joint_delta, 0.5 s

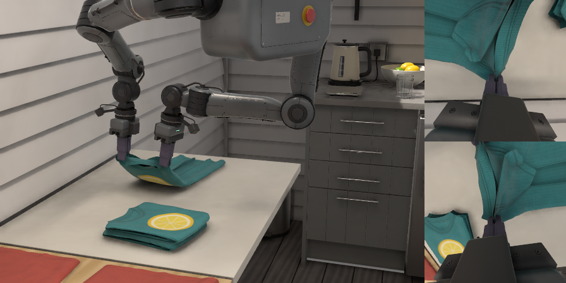R joints -1 -1 -37 101 11 -90 7, 380 10 121, 12 12 -98, 34 -94 -8, 5. L joints 79 1 -121 61 -61 1 -7, 527 60 121, 3 9 -100, -33 94 7, 7. Torso joints 591. Base. Camera -931 1085 647, 69 -67 -26, -70 -71 -1

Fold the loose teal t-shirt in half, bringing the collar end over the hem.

R447473602583467491414495 L519420503427436529511499 B500500500
